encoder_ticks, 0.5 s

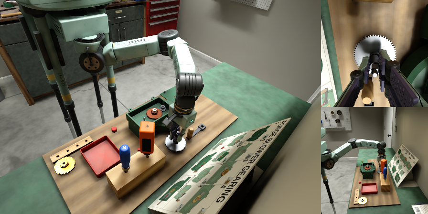R joints -56 104 85 96 75 93 49, 742 59 69, 0 0 -100, -100 0 0, 14. Torso joints 616. Camera 994 -318 623, -51 54 -68, 67 74 8
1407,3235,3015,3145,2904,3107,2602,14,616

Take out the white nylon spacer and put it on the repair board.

1407,3235,3015,3148,2904,3106,2601,35,616
